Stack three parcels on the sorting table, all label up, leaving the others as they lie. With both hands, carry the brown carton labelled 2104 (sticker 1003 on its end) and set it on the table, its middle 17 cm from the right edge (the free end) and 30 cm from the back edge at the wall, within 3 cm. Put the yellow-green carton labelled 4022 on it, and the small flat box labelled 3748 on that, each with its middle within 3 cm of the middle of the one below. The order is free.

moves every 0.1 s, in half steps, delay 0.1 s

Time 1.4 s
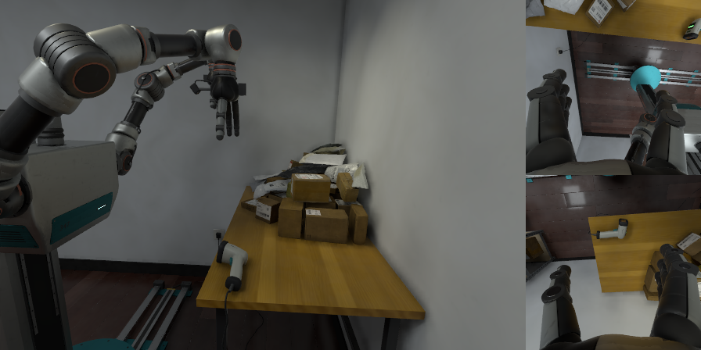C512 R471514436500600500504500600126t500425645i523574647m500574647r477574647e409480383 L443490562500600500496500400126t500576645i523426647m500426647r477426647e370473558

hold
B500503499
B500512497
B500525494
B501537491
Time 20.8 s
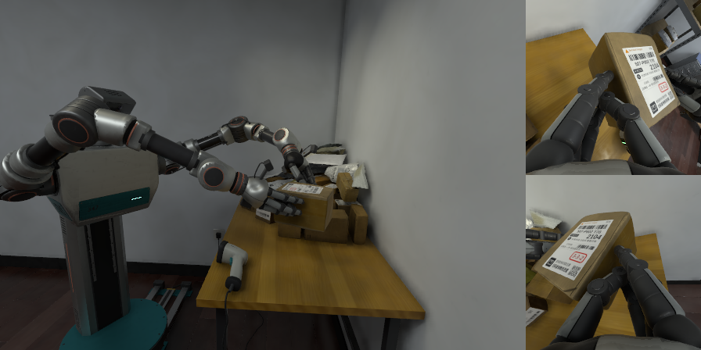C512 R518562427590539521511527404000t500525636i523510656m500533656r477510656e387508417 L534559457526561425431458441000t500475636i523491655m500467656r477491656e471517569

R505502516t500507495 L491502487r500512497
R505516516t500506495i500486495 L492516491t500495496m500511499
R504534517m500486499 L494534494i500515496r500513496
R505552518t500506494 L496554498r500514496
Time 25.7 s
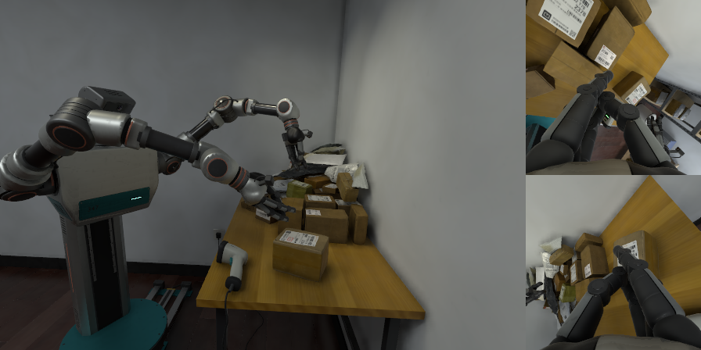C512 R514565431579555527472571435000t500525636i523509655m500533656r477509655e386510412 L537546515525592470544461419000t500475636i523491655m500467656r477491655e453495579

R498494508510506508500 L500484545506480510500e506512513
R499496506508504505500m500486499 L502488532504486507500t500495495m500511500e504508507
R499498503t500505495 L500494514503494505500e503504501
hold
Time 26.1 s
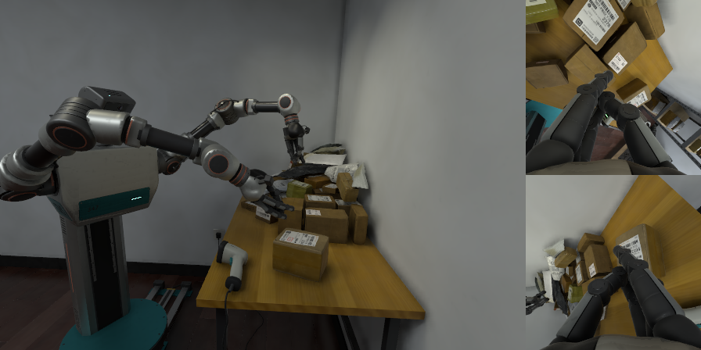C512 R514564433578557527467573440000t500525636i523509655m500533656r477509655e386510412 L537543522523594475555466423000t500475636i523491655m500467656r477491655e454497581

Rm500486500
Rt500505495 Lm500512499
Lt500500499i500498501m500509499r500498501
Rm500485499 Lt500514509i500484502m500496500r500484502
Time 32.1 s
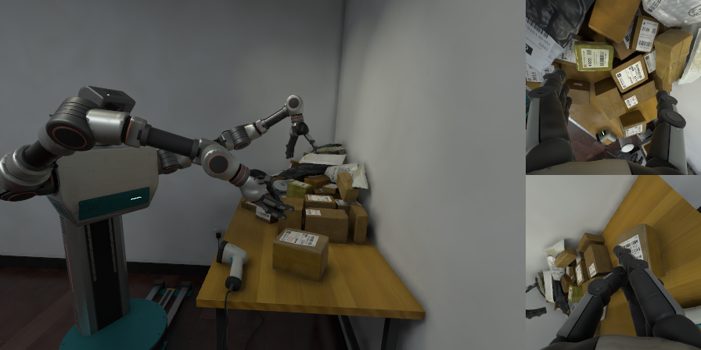C512 R514564432578557527467573440000t500526636i523509655m500533656r477509655e386510412 L546543562520597490579478443126t500576645i523426647m500426647r477426647e467529592

Rm500486500
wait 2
Rm500482497 L498526504
Rm500485498 L496552505
Rt500506495m500487499 L496570509e489534538
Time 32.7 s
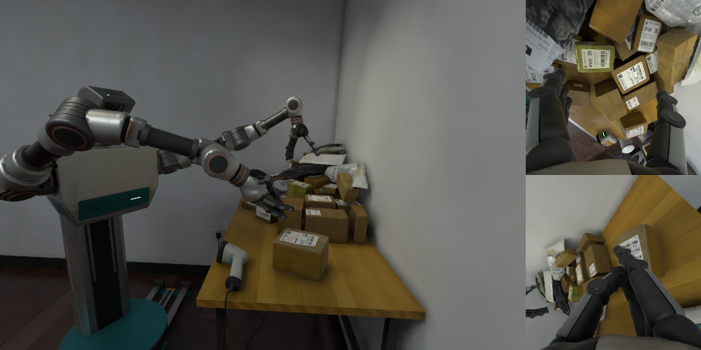C512 R514564432578557527468573440000t500524636i523509655m500532656r477509655e386510412 L546549562521597491579478443126t500576645i523426647m500426647r477426647e467533595

Rm500487499 L496578509
Rt500506495 L495574508
Rt500508493 L494566506
Rt500506495 L494556506501500502500
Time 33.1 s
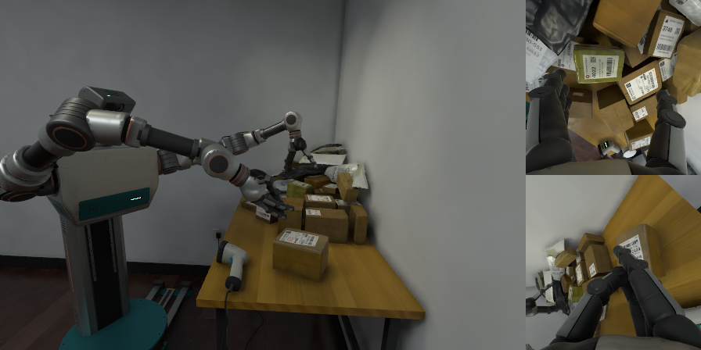C512 R514564432578557527468573440000t500525636i523509655m500532656r477509655e386510412 L545565564521597491579478443126t500576645i523426647m500426647r477426647e464541603

Rt500507494 L497544507
L499522503
L498506501
Rt500507495
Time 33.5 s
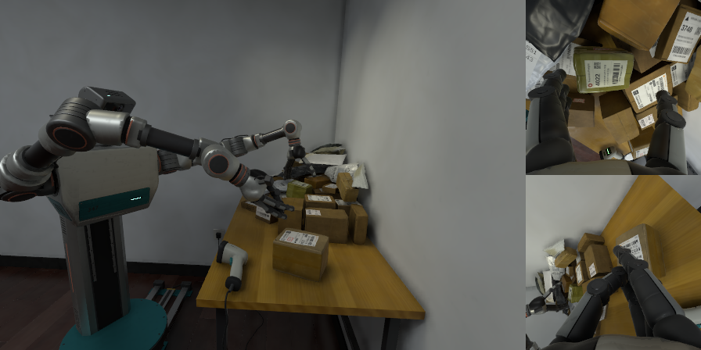C512 R514564432578557527467573440000t500525636i523509655m500532656r477509655e386510412 L544571565520598491579479443126t500576645i523426647m500426647r477426647e463543605

Rm500486498
L502500499
L502500496
Rt500506494m500486499 L500500493 B499501501
L500500488500502500500 B499503502
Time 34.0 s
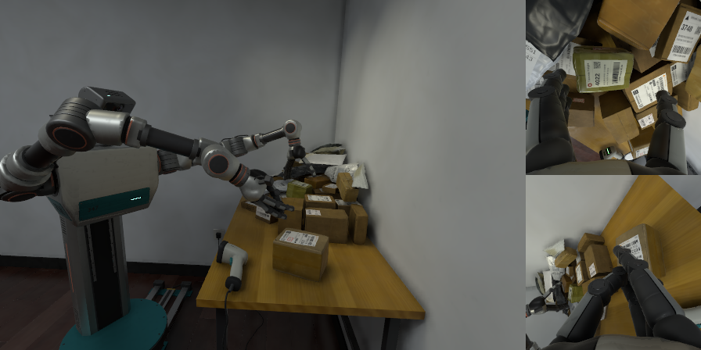C512 R514564433578557527467573440000t500526636i523509655m500533656r477509655e386510413 L544571564520598491579479443126t500576645i523426647m500426647r477426647e463543604

L502500485 B498504503
L504502481 B497504504
L501498476500502500500 B497505505
L504500469 B496505505
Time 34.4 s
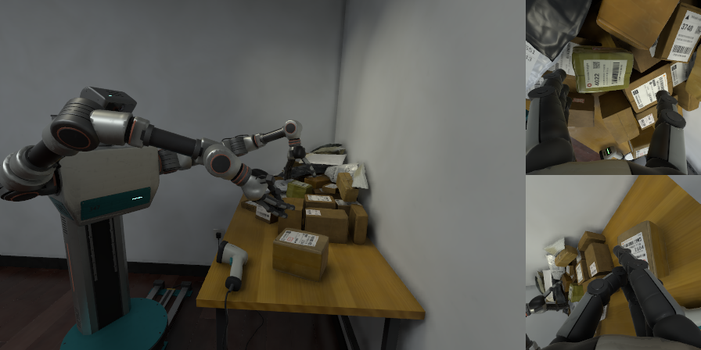C512 R515564437577557528468573440000t500525636i523509655m500533656r477509655e387510416 L544571564520598491579479443126t500576645i523426647m500426647r477426647e464543606

L504500465500502500500 B496506506
L502500463500504500500 B496508507
L505502459 B495509508
Rt500506495 L504500455497504499500 B494509508
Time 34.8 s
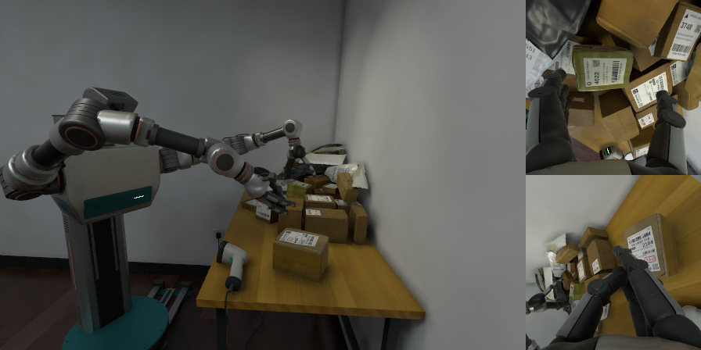C512 R516564444577557530469573439000t500525636i523509655m500533656r477509655e389510421 L545571564520598491579479442126t500576645i523426647m500426647r477426647e465542608

L504498450 B494509509
Rm500486498 L503498446500504500500 B494510509
Rt500506496 L504502443500504500500 B494511510
L504502443500504500500 B494512511
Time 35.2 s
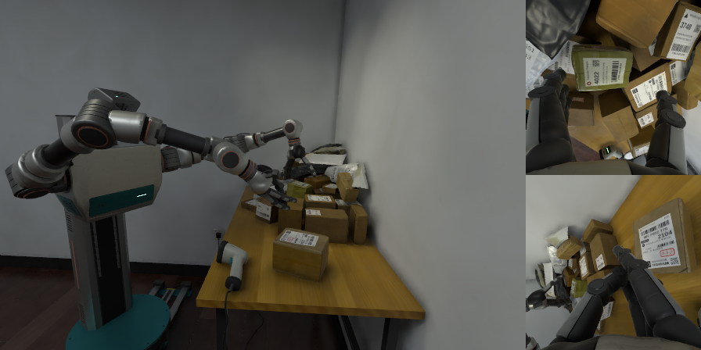C512 R518564454576557532471573438000t500525636i523509655m500532656r477509655e392510427 L544571563520598491579478442126t500576645i523426647m500426647r477426647e466541610

Rt500507494 L505500440500506500500 B493512511
Rt500505496m500486499 L504500436500506500500 B493513511
L503498434500504500500 B493514512
Rt500504495 L505502433500504500500 B492514512
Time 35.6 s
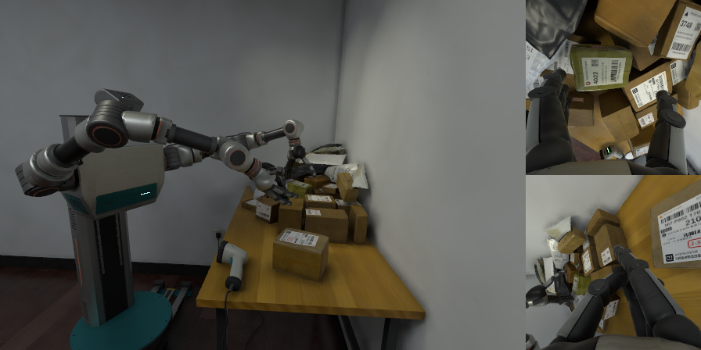C512 R521564467575557534473573437000t500526636i523509655m500533655r477509655e396510436 L545571563520598491579479442126t500576645i523426647m500426647r477426647e467539613

Rm500486500 L502500432500506500500e515488457 B493514512
L503498430500506500500e513488456 B493514513
L503500427499506498500 B493514513
Rt500506495 L501500428499506498500 B493515513
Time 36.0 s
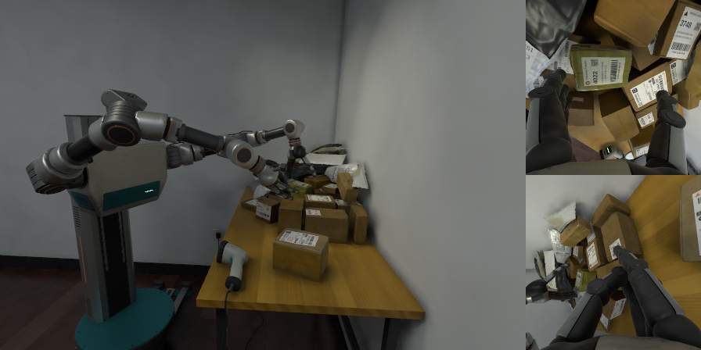C512 R523564481573557537476573436000t500524636i523509655m500533656r477509655e400510446 L545571563520598491579479442126t500576645i523426647m500426647r477426647e468537615

Rm500483497 L503500430500506500500 B493515513
Rt500507494m500486498 L500500429500506500500 B494515513
Rt500508494m500483497 L501500428500506500500 B494515513
Rm500487499 L501500428500504500500 B493515513
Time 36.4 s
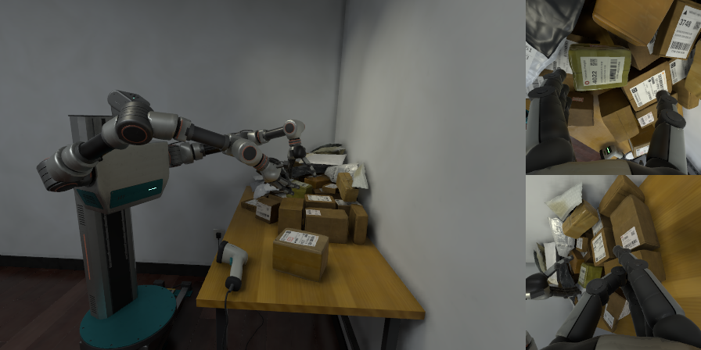C512 R526564496572557540478573435000t500524636i523509655m500531656r477509655e404510456 L545571563520598491578479441126t500576645i523426647m500426647r477426647e469536616

Rt500506495 L498500430500504500500 B493515513
Rt500507494m500487500 L499500432499506498500 B494515513
L500500433499506498500 B495515512
Rt500506495m500486499 L500500433500506500500 B495514512
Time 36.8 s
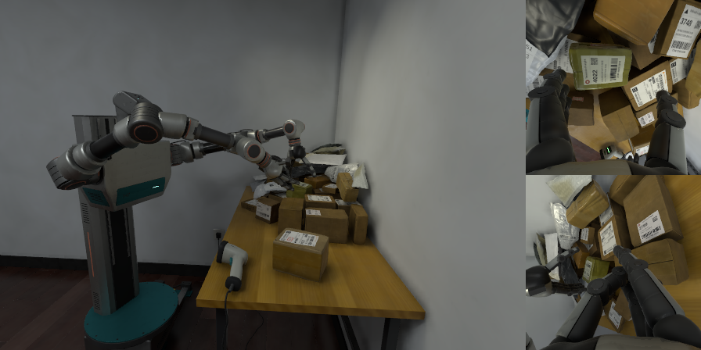C512 R528564511570557543481573435000t500525636i523509655m500533656r477509655e408510466 L545571563520598490578478442126t500576645i523426647m500426647r477426647e469536616

Rm500483498 L500500436500504500500 B495513512
Rt500508494m500486498 L496498438500504500500 B495513511
Rt500509492m500486498 L498500442500504500500 B495513510
Rt500507494 L499500443500504500500 B496512510
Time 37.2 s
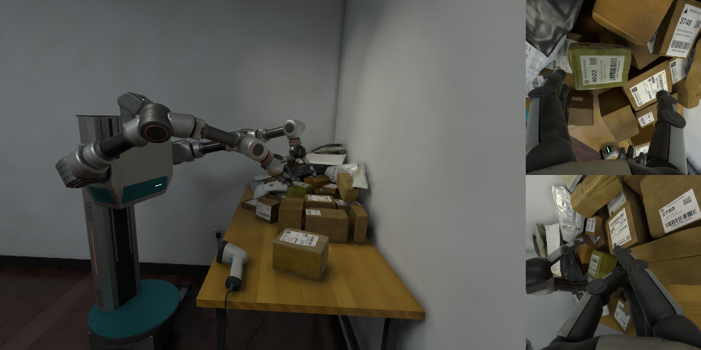C512 R529564524568557546483573434000t500525636i523509655m500533656r477509655e411510474 L544571562519598490578479441126t500576645i523426647m500426647r477426647e468535615

L499500446499504498500 B497511510
Rt500506495 L498500449499504498500 B497511510
L499500453500504500500 B496510509
L498500459500504500500 B497509508
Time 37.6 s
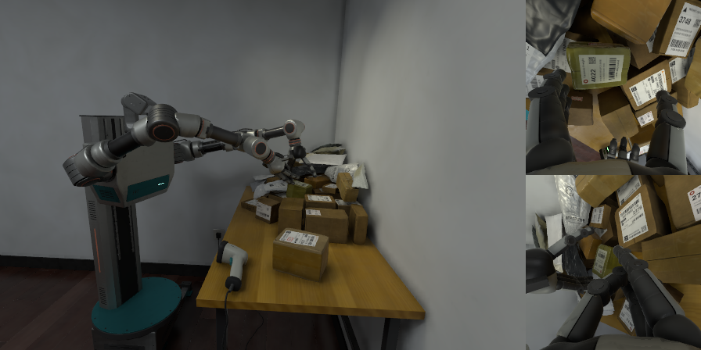C512 R531564535567557548485573433000t500525636i523509655m500533656r477509655e413510482 L545571562520598490578478442126t500576645i523426647m500426647r477426647e467534614

Rm500486498 L497500462 B498509507
Rt500506495 L501502464500502500500 B498508506
L500500469500502500500 B498507506
Rm500486499 L497498473502502499500 B498506505
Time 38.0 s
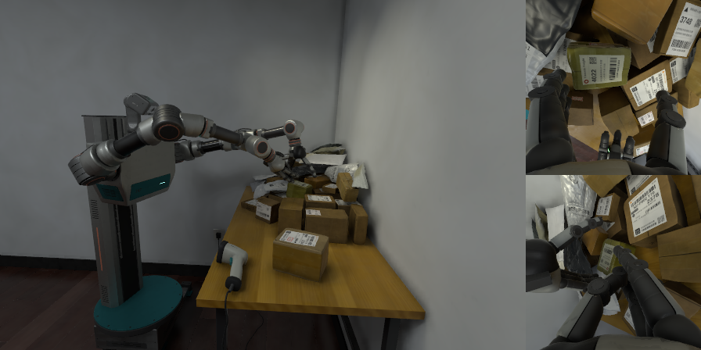C512 R531564544566557549487573433000t500526636i523509655m500533655r477509655e415510487 L545571562519598490578479441126t500576645i523426647m500426647r477426647e465534612

Rt500506495 L497498476 B499505504
L500500481500502500500 B499504503
Rt500506494 L500502486 B499503503
Rm500486500 L499500491
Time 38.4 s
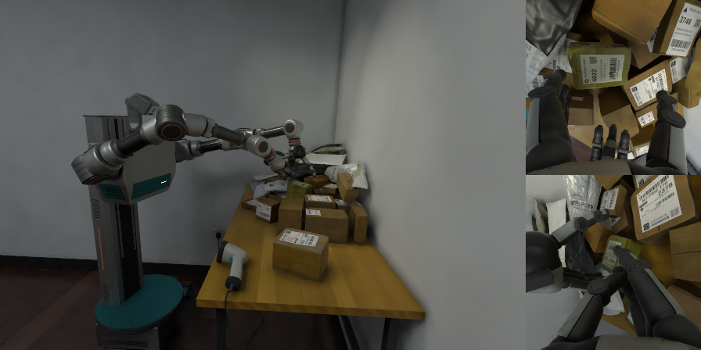C512 R532564548565557550487573433000t500526636i523509655m500533656r477509655e416510490 L544571562519598490578479441126t500576645i523426647m500426647r477426647e464534610

L500500496
hold
Rm500485498
Rt500507495m500482497
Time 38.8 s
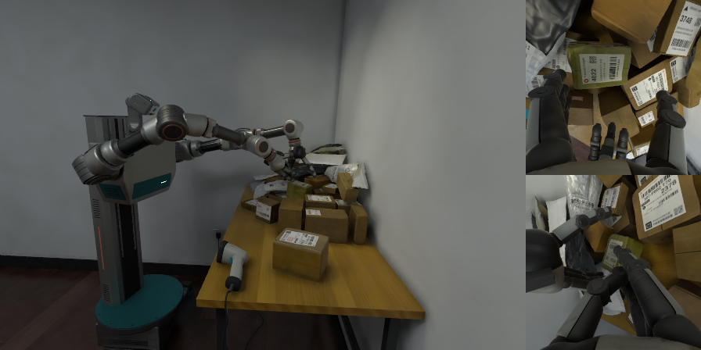C512 R532564548565557550488573433000t500525636i523509655m500533656r477509655e416510490 L544571562520598490578479441126t500576645i523426647m500426647r477426647e464534610

Rt500507494m500486498
Rt500506496
Rt500506495
Rt500505495m500486499
hold
Rm500486500
hold
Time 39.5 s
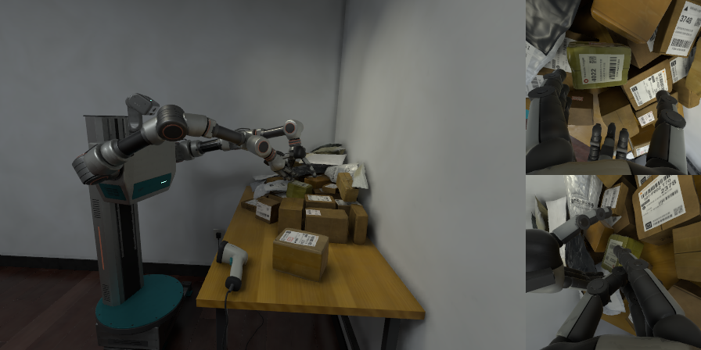C512 R532564549565557550488573433000t500525636i523509655m500533656r477509655e416510490 L544571562520598490578479441126t500576645i523426647m500426647r477426647e464534610

R499508503m500486499 L499506503
R500520507m500483497 L500516507
R501534513t500508493m500486498 L500528512500498500500
R503548519500498500500t500508494m500486498 L498538515
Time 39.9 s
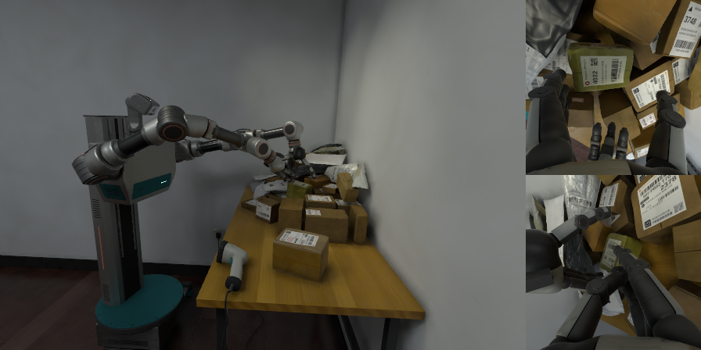C512 R532569550565557550488573433000t500524636i523509655m500532656r477509655e417511491 L544575563520598491578479442126t500576645i523426647m500426647r477426647e465536613

R503554524t500507494m500487499 L497546514500498500500
R503558524t500507494 L498550511
R505554523t500507494 L496546509
R507546522500500500500t500505496 L497540507
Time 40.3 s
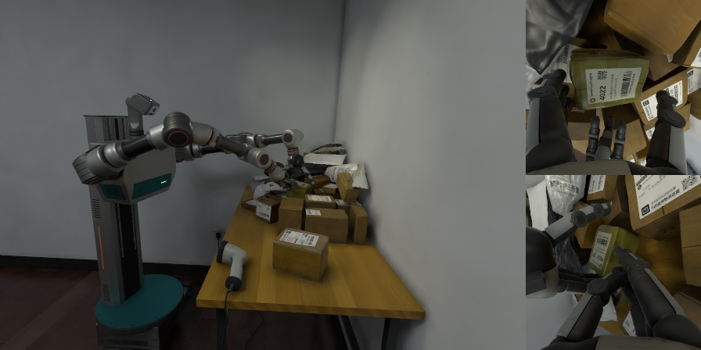C512 R533581555565557551488573433000t500525636i523509655m500533656r477509655e421518496 L543585566520598491579479443126t500576645i523426647m500426647r477426647e467541621

R507534519t500506495 L498532504
R507526515t500507495m500486498 L497524502
R504516510t500506496 L498516501
R500508504
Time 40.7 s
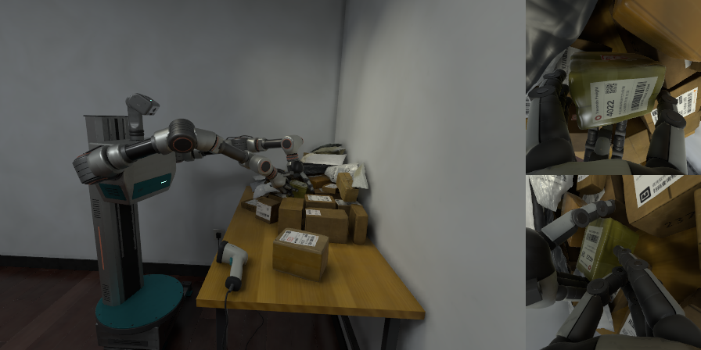C512 R534587559565557551488573433000t500525636i523509655m500533656r477509655e422523499 L543590566520598491579478443126t500577644i523426647m500426647r477426647e467544623

Rt500505496 Lt500498501
Rm500486499
Rt500505495 Li500505500m500505500r500505500
Rm500486500
Li500504500m500505500r500505500
Rt500505495 L500502500i500504500m500504500r500504500
